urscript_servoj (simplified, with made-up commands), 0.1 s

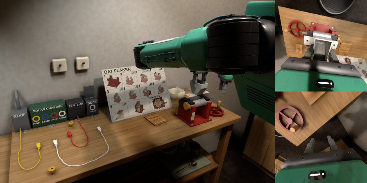R joints 77 44 -101 76 -95 68 -37, 670 -340 955, 1 0 -100, 94 -33 1, 46. L joints 74 11 -84 89 75 -92 87, 555 -55 1065, -1 -1 -100, -17 98 0, 50. Torso joints 811. Base. Camera -281 598 1447, 86 -31 -40, -32 -95 3
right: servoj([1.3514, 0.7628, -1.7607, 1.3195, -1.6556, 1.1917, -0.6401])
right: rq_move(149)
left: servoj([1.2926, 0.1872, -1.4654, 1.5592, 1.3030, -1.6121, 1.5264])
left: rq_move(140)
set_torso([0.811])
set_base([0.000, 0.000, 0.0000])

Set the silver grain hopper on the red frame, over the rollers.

right: servoj([1.3523, 0.7598, -1.7604, 1.3217, -1.6567, 1.1933, -0.6348])
left: servoj([1.2921, 0.1921, -1.4646, 1.5639, 1.3031, -1.6125, 1.5258])
left: rq_move(155)
